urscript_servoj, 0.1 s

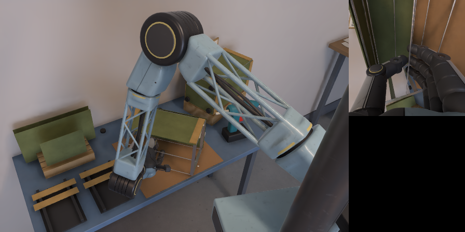R joints -39 61 19 116 -103 81 -8, 584 325 96, 81 -42 -42, -37 19 -91, 0, tips 0 -10 176, 30 9 178, 0 10 179, -30 8 179. Torso joints 572. Base. Camera -243 426 986, 74 -16 -65, -19 -98 3
servoj([-0.6761, 1.0722, 0.3328, 2.0267, -1.7933, 1.4072, -0.1406])
rq_move(255)
set_thumb([0.000, -0.010, 0.176])
set_index([0.030, 0.009, 0.178])
set_middle([0.000, 0.010, 0.179])
set_ring([-0.030, 0.008, 0.179])
set_torso([0.572])
set_base([0.000, 0.000, 0.0000])

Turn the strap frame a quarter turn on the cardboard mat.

servoj([-0.6297, 0.9733, 0.3798, 2.0797, -1.7664, 1.3208, -0.2003])
set_thumb([0.000, -0.008, 0.175])
set_index([0.030, 0.008, 0.178])
set_middle([0.000, 0.007, 0.178])
set_ring([-0.030, 0.004, 0.177])
set_base([0.000, 0.000, 0.0002])
